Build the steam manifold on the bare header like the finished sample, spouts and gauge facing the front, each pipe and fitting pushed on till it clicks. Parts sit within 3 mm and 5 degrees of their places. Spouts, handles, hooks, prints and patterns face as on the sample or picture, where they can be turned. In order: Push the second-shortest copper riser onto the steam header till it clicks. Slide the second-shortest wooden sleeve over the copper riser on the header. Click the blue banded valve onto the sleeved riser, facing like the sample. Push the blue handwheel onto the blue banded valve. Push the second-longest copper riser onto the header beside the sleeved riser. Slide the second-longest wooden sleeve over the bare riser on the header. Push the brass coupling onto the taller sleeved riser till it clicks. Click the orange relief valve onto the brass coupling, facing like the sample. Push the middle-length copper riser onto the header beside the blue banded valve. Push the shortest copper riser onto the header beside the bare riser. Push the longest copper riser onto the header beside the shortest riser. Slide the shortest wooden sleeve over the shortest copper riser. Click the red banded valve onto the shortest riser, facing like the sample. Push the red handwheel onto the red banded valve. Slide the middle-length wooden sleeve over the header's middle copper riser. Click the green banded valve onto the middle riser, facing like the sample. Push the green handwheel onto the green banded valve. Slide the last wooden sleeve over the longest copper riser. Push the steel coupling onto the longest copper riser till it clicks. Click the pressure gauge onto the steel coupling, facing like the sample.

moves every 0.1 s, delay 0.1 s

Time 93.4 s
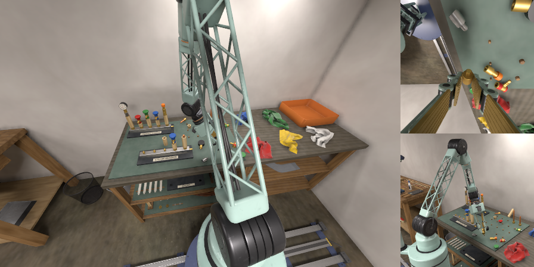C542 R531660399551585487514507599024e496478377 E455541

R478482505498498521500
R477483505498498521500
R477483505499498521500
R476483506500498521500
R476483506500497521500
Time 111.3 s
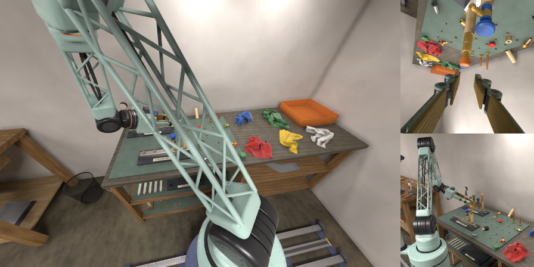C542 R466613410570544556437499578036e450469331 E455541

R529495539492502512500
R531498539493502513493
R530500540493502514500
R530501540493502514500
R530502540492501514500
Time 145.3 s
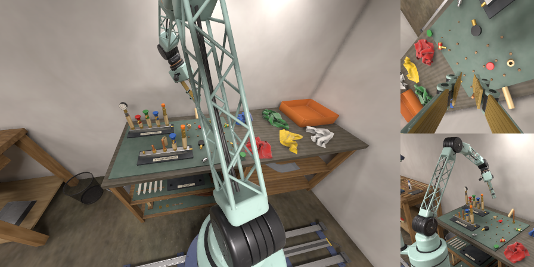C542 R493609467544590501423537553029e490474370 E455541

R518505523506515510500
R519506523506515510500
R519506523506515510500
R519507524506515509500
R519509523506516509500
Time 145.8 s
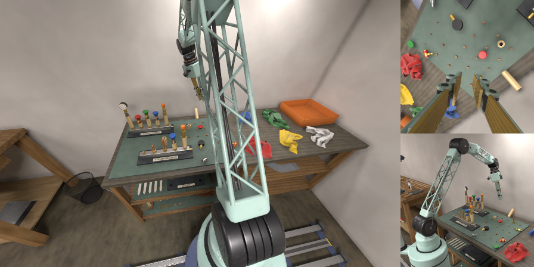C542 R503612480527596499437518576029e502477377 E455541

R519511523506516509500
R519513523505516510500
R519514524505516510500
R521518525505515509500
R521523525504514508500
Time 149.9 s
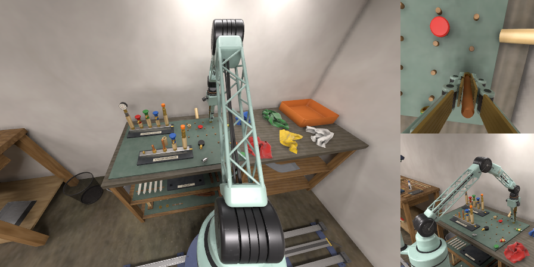C542 R523677505500600500483500599013e524516414 E455541

hold
R500495500
R499489500
R498480498
R495474495
R486472487499501500500
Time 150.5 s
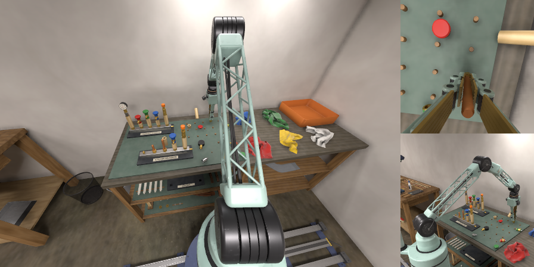C542 R523673504500600501483499599013e524514412 E455541

R476474480499503500500
R468478473499505500500
R463481467499507500500
R460484464498509500500
R458486464498510500500
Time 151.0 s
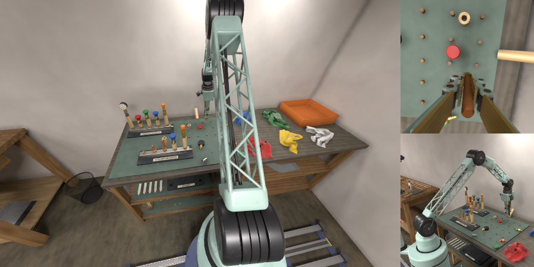C542 R510660493500600502490499599013e517500401 E455541

R458488464498511501500
R459490463498511501500
R459491463498511501500
R458492463498511501500
R458492463498510501500
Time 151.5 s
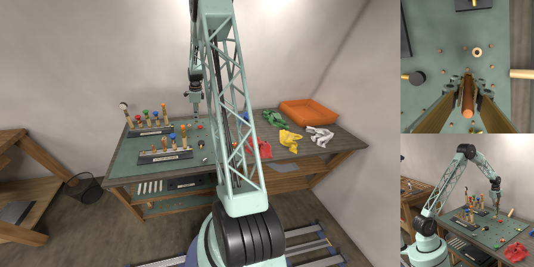C542 R488654474501600502510498600013e504487389 E455541

R458492463498510501500
R458493464499511501500
R458493464499511501500
R458494463498511501500
R458494463498511501500
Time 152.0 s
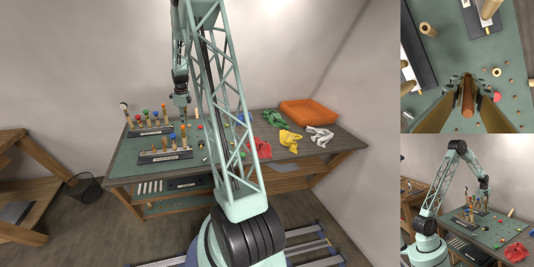C542 R466650455501600502529498596013e492479377 E455541

R458495463498510501500
R458494463499510501500
R458494463499511501500
R457496463498511501500
R457496464498509501500
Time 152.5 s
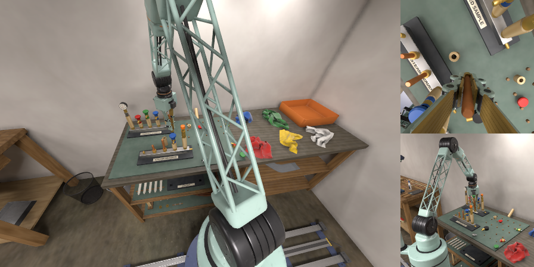C542 R444647435501600502547498588013e479474364 E455541

R458496464498507501500
R458496463499505501500
R457498463499504501500
R458499464
R461500466
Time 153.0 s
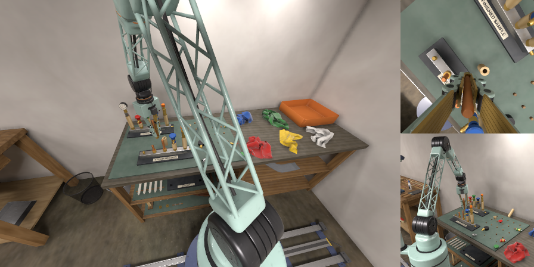C542 R422645416502600502558498581013e467471353 E455541

R466502470
R471504474
R477507481
R482508486
R489509492
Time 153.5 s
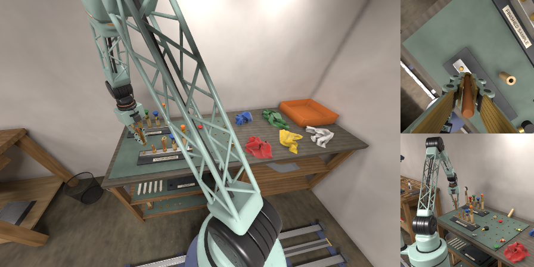C542 R406646401502600501558498581013e457472345 E455541

R495508496
hold
hold
hold
hold
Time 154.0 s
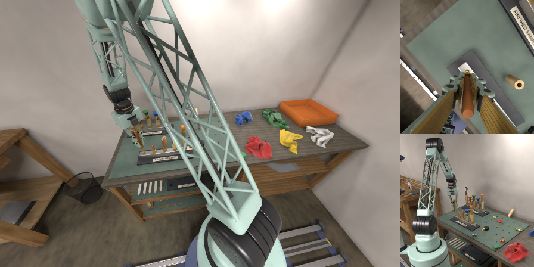C542 R403650399501600500558499581013e455474346 E455541

R500505499
R500510500
R499516500
R499517501
R500517501
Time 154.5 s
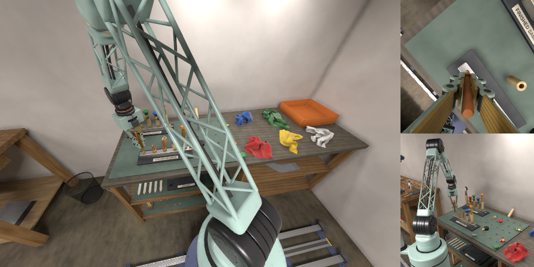C542 R403653398501600500558499581013e453475347 E455541

R500513500
R500510500
R500509500
R500508500
R500507500
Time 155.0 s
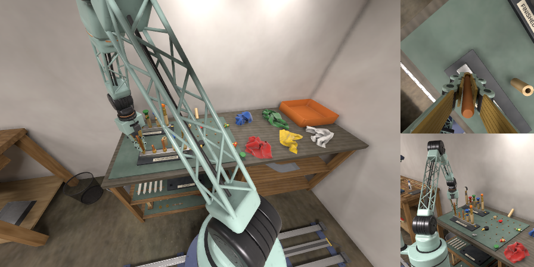C542 R402661399501600500558499581013e450479351 E455541

R500507500
R500509500
R500510500
R500510500
R500514500
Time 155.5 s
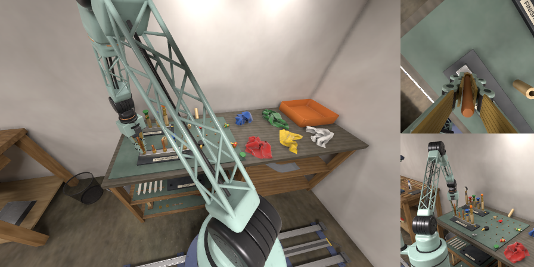C542 R402664399501600500558499581013e448481352 E455541

R500516500
R500516500
hold
hold
R500508500500500500500
R500501500
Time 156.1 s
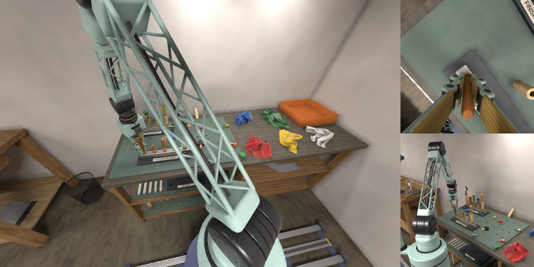C542 R402665399500600500558499581013e448482353 E455541

R500499500
R500498500
hold
hold
R500498500500500500510
hold
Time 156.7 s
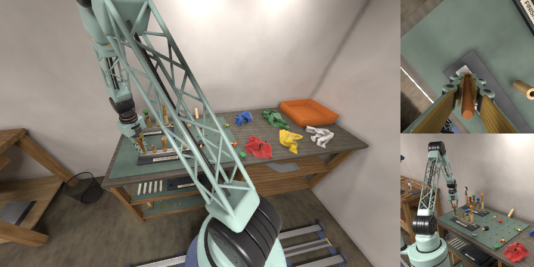C542 R402664399500600500558499581013e448481352 E455541

hold
hold
R500498499
R500494499
R500486500
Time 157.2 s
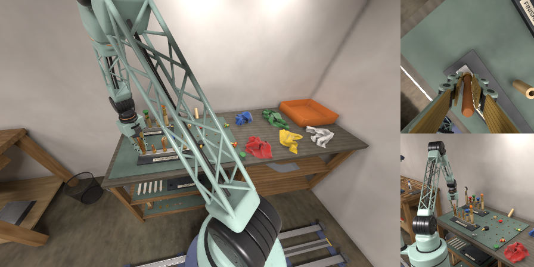C542 R402663399500600500558500581023e449481352 E455541

R500477500
R500466500
R500457500
R499452500
R500451500
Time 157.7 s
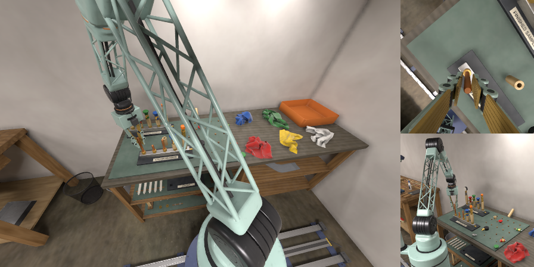C542 R402647399500600501558499581023e455473345 E455541

R500456501500500500500
R502463503
R506472507501502501500
R512483515501504501500
R520492524501506501500
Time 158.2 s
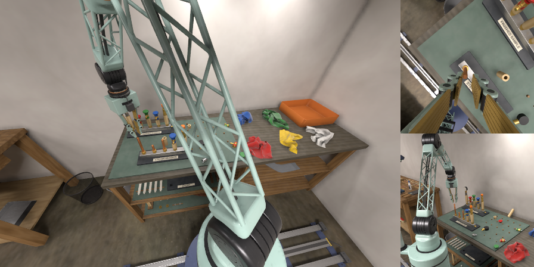C542 R404627400498600502560499580023e466463336 E455541

R526501532500509500500
R531508536500511500500
R533512539500512499500
R534515540500512499500
R533517541500512499500
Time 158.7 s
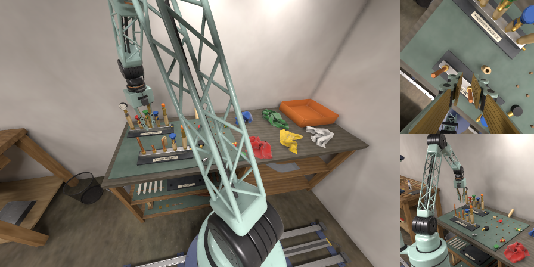C542 R419629418498600502573500568023e472465345 E455541

R534519540500512499500
R533519540500512499500
R534520539501512499510
R534520540501512499500
R533521540501512499522
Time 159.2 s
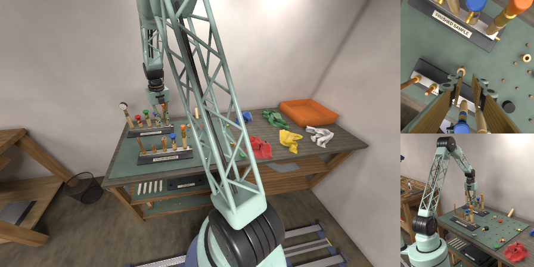C542 R437639439499600500586501551024e478473362 E455541

R533521540501512499500
R533522539502511499500
R533523539502511499500
R532523538502510499500
R532524538502509499500
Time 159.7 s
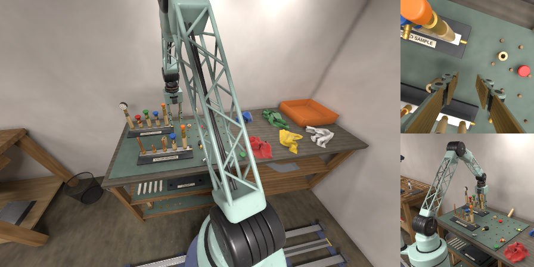C542 R454650460499600499595501532045e485483379 E455541

R531524537502508499500
R529524535502506499500
R525523531503505499500
R521522526503504499500
R516520520502503499500
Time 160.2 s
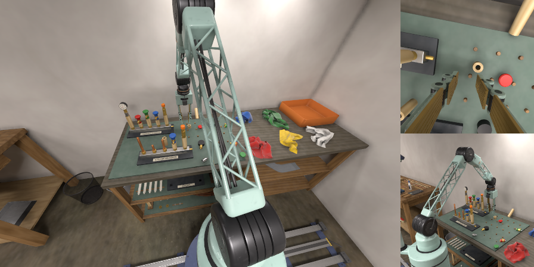C542 R469663477499600499598501520045e492496394 E455541

R512519515501502499500
R508515510
R503511505
R501506501
R500503500
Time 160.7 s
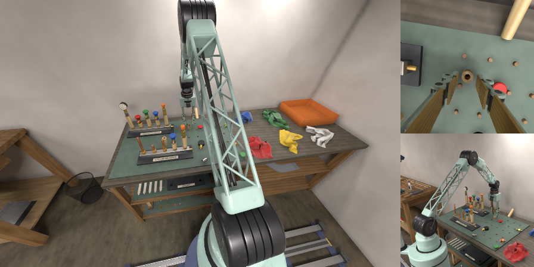C542 R474670483500600500598500518045e495504401 E455541

hold
hold
hold
R500503500
R500507500500501500500
R500513500
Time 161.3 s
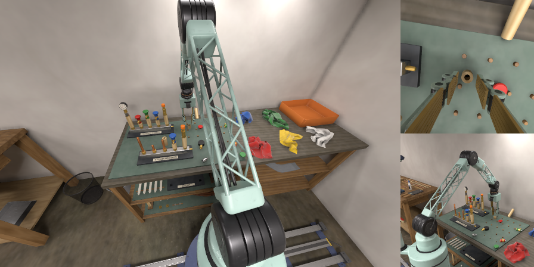C542 R474672483500600500598500518045e494504401 E455541

R500517500
R500518500
R500516500
R500511500
R500507500
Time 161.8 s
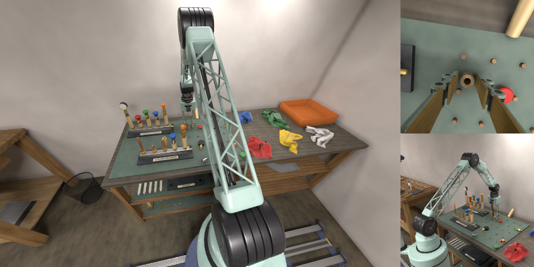C542 R474680483500600500599500517045e493509405 E455541

R500503500
hold
R500500500500500500460
R500500500500500500460
R500500500500500500460
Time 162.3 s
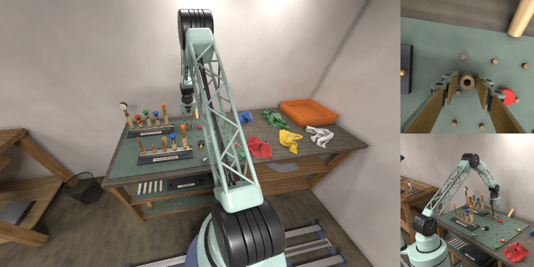C542 R474681483500600500599500517040e493510405 E455541

R500500500500500500466
hold
hold
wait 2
R500495500
R499490500
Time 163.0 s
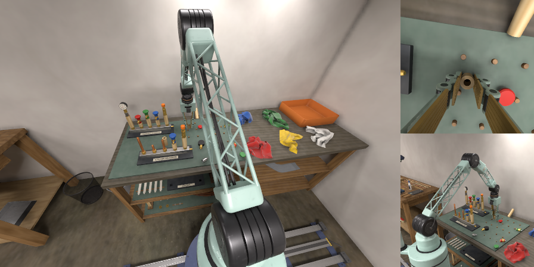C542 R474681483500600500599500517030e493510405 E455541

R499481499
R498475497
R494466491
R489461484
R484461475
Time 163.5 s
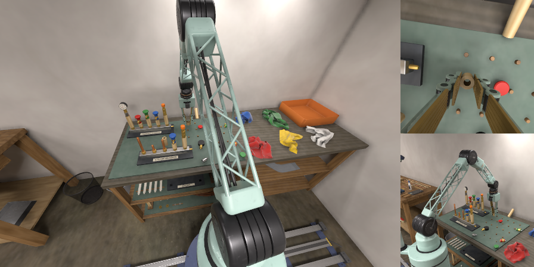C542 R472668481500600501599500517030e494502400 E455541

R480463469
R477468465
R475471463
R474476461
R473478459
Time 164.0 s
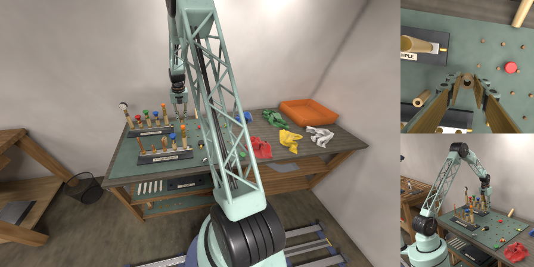C542 R461650464500600502599499517030e489486383 E455541

R472482458
R472484458
R472487457
R471488456
R471491456
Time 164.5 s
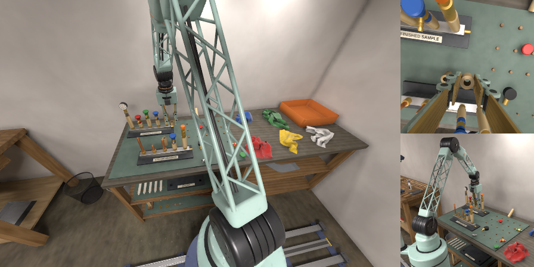C542 R446642442501600502599499517030e483474367 E455541

R470493456
R470496456
R470498456
R472501457498501501500
R474503460
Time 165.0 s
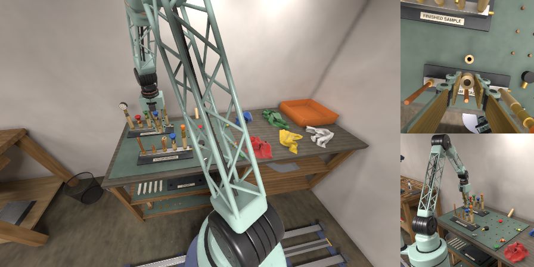C542 R431639419501600502599499517030e475467352 E455541

R477505465
R480509471
R485511479
R490513485
R495511491
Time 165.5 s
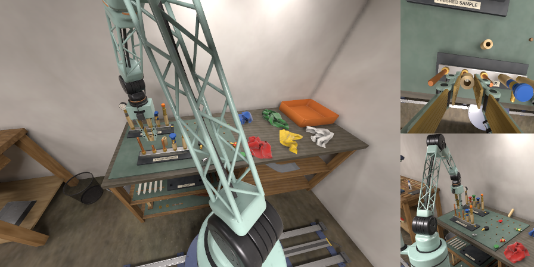C542 R421642403501600501599499516030e469466345 E455541

R497509496
hold
hold
hold
R500505500
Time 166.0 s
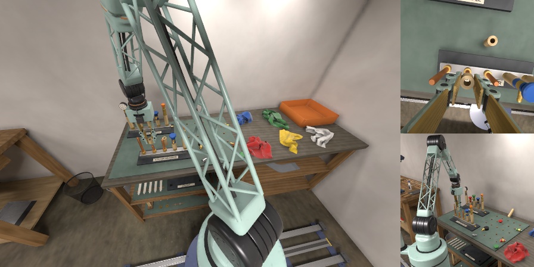C542 R419645402500600500599500516030e466468346 E455541

R500511500
R500515500
R501514500
R501512500
R500509500
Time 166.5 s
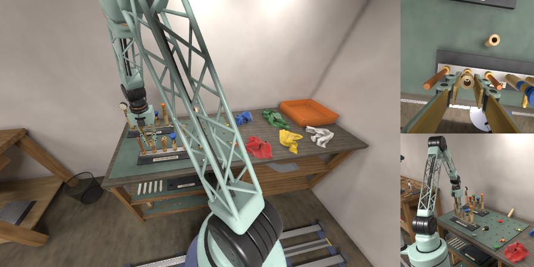C542 R420651402500600500599500516030e464470349 E455541

R500507500
R500508500
R500511500
R500514500
R500517500
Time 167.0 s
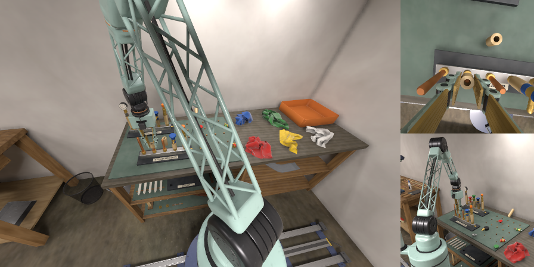C542 R420656402500600500599500516030e462473351 E455541

R500518500
R500515500
R500510500
hold
R500501500
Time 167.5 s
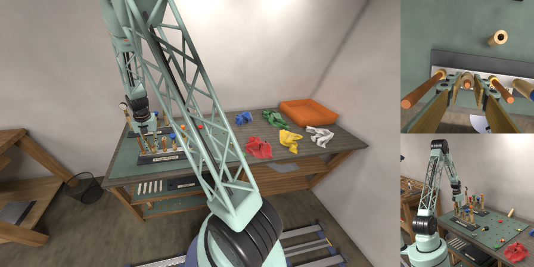C542 R420663402500600500599500516030e458477355 E455541

hold
hold
R500500500500500500511
hold
hold
hold
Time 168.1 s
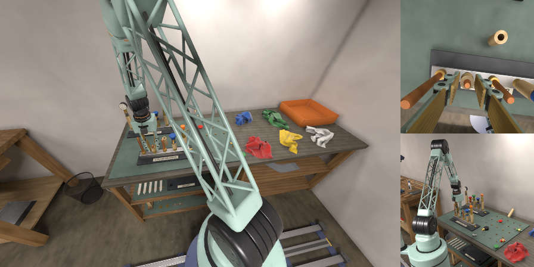C542 R420664402500600500599500516038e458477355 E455541

R500499500
R500496500
R500490500
R500481500
R500472501
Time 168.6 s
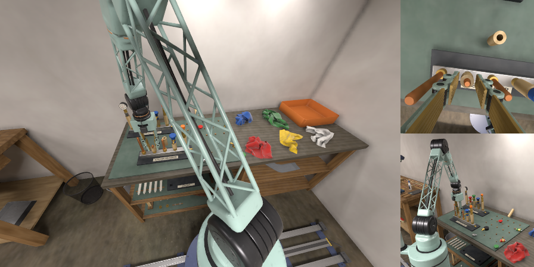C542 R420661401500600500599500516042e459476354 E455541

R502463502
R506456506499501500500
R513453511497502500500
R519455516495502500500
R526460521493503501500
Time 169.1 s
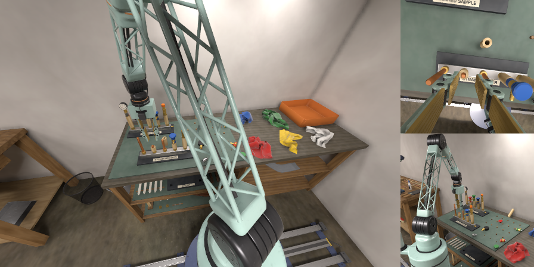C542 R423639405499600499599501514042e470466346 E455541

R532464523492504501500
R537470526491505501500
R540475526490506501500
R543480526489506501500
R546483526489506501500
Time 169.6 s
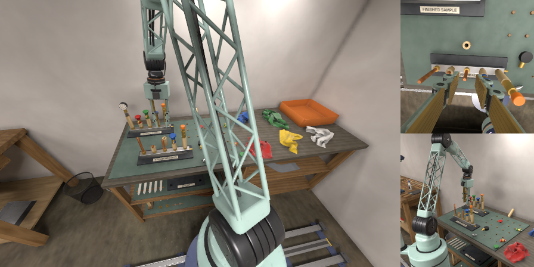C542 R441622417495599484600506505042e486462349 E455541

R547487525489506501500
R549490524489506501500
R550493523489506501500
R552496522489505501500
R552499521489505501500
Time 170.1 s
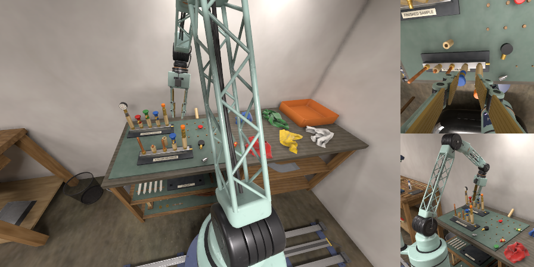C542 R466615429488594467599510493042e500467363 E455541

R552502520489506500505
R552504519489506500500
R553507517489505501514
R553509516490505501500
R553511515490506501511
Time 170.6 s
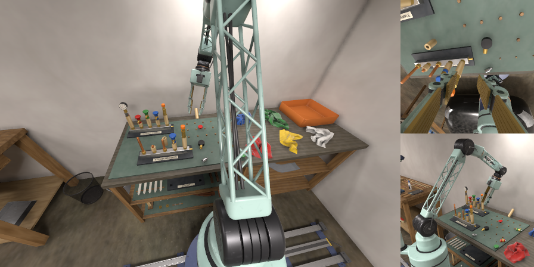C542 R493616439481585451598511481056e516478380 E455541

R552513514489506501500
R553516512489505501500
R552519511489505501500
R551520509489505501500
R551523508489505501500
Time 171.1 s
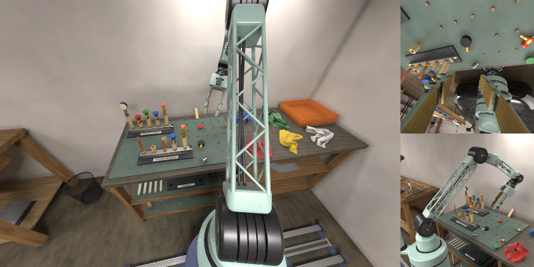C542 R520623446472574439594510469063e534494397 E455541

R550525506490505501500
R549527504490506501500
R548529503489506501500
R546533501489505501500
R543535499490505502500
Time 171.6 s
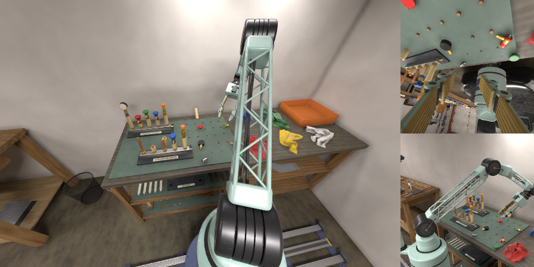C542 R545636449462561430590506457063e554516411 E455541

R540537495491505501500
R537540493491504501500
R530541491493503501500
R524541489495502501500
R517537487497501500500
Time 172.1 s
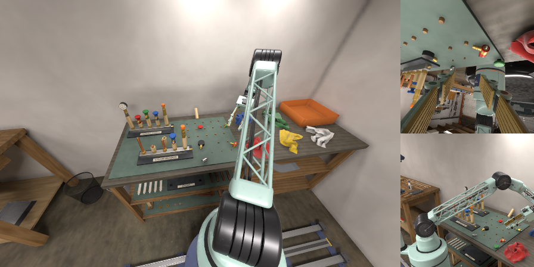C542 R564656446455548425586502449063e572541419 E455541

R510533487498501499500
R503526487
R500521489
R498513492
R498508495
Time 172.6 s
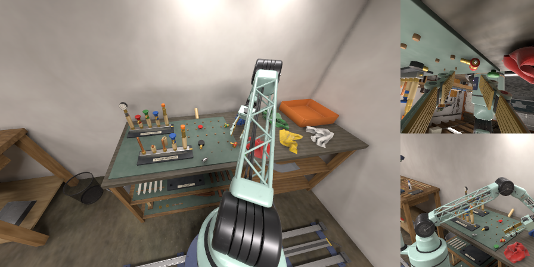C542 R568670439453545424585500447063e578552421 E455541

R498503498
hold
R500500500
hold
R500501500
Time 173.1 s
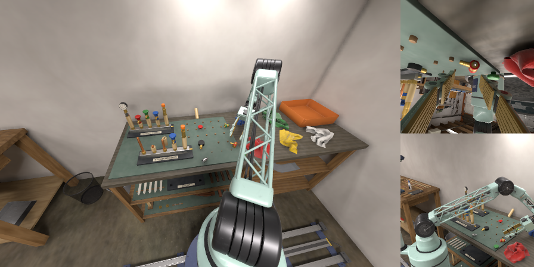C542 R567672438454546424585500448063e578552421 E455541

R499503498
R497507496
R495511492
R494515489
R494516488
